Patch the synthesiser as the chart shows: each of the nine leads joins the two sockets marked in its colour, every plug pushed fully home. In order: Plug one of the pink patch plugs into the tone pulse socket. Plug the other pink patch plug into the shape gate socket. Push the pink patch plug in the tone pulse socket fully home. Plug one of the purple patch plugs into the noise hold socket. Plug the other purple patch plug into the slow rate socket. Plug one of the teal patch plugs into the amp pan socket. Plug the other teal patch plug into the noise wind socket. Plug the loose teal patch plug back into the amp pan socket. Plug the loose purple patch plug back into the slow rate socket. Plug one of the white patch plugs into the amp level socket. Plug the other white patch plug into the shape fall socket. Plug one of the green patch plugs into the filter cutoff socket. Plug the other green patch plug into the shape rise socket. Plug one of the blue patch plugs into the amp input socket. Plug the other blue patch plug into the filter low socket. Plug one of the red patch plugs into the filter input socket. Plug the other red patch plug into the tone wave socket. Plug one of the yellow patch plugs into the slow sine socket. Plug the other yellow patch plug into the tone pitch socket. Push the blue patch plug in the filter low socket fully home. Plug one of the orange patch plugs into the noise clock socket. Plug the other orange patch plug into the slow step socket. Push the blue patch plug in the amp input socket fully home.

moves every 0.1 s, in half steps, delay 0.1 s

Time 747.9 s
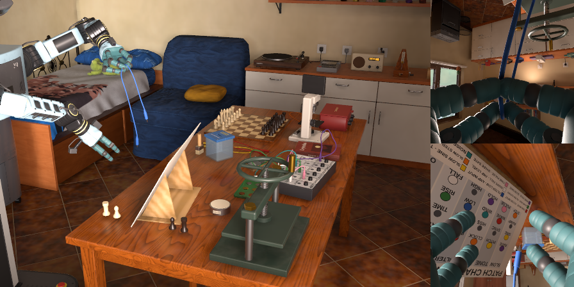C521 R406657653551577539439500579047t519468631i519532631m481532631r481468631e342585572 L423586664553550431579500561000t519504609i519493609m481494629r481507629e367567774

hold
hold
hold
hold
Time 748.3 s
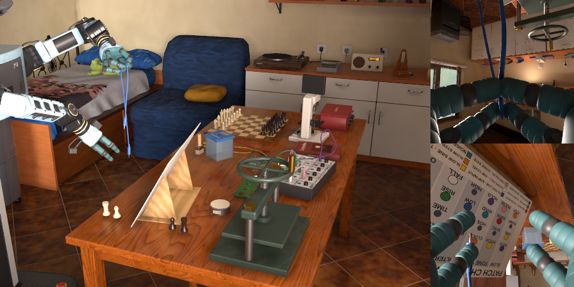C521 R406657653551577539439500579047t519468631i519532631m481532631r481468631e342585572 L423586664553550431579500561000t519504609i519493609m481494629r481507629e367567774

hold
hold
hold
hold
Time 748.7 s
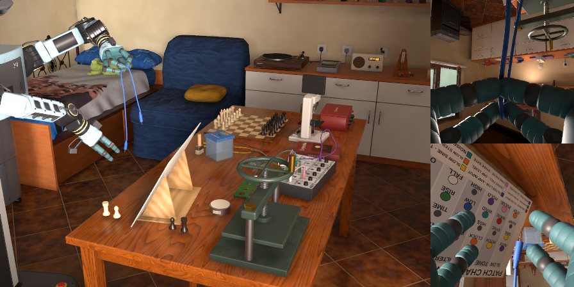C521 R406657653551577539439500579047t519468631i519532631m481532631r481468631e342585572 L423586664553550431579500561000t519504609i519493609m481494629r481507629e367567774

hold
hold
hold
hold
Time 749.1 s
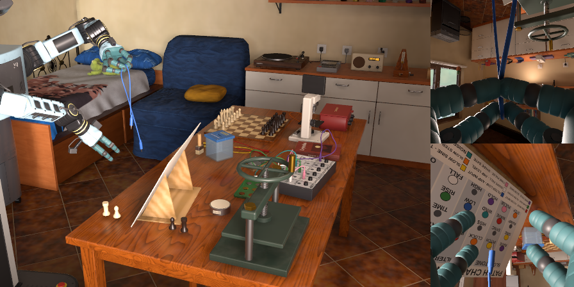C521 R406657653551577539439500579047t519468631i519532631m481532631r481468631e342585572 L423586664553550431579500561000t519504609i519493609m481494629r481507629e367567774

hold
hold
hold
hold
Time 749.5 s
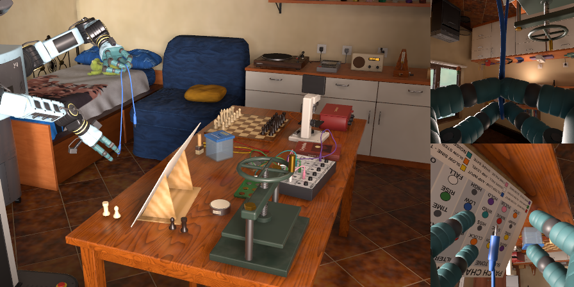C521 R406657653551577539439500579047t519468631i519532631m481532631r481468631e342585572 L423586664553550431579500561000t519504609i519493609m481494629r481507629e367567774

hold
hold
hold
hold
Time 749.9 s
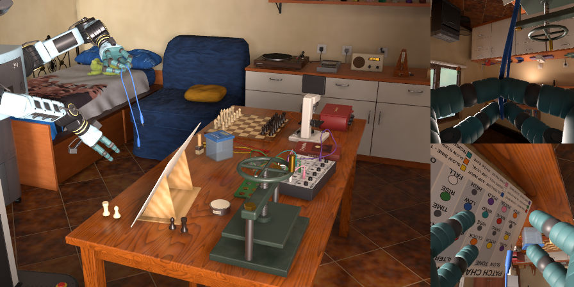C521 R406657653551577539439500579047t519468631i519532631m481532631r481468631e342585572 L423586664553550431579500561000t519504609i519493609m481494629r481507629e367567774

hold
hold
hold
hold
